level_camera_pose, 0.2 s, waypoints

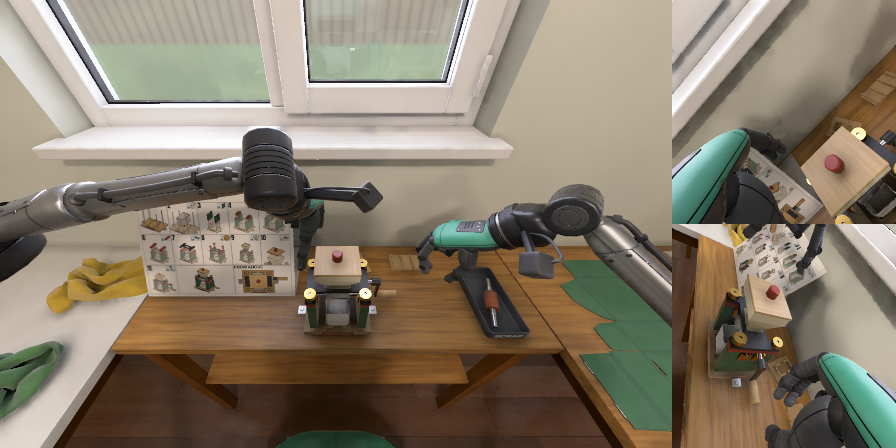R 204 366 274, 0 100 -1, -79 1 61, 27, tips 15 26 124, 24 68 125, 6 68 125, -10 40 66, -21 39 60. L -50 305 300, -7 100 -1, -14 -2 -99, 96, tips 15 10 124, 24 -102 125, 7 -102 125, -10 -40 62, -21 -39 56. Head 0 38. Camera 584, 0 66 75, 100 0 0
R551591318500600499421501561027t500500500i500500500m500500500r500500500l500500500 L487576325493600499486498401096t500500500i500500500m500500500r500500500l500500500 E500500

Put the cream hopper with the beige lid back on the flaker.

Rr500500499 L473576323496600500473498404096t500499500r500500502l500500501
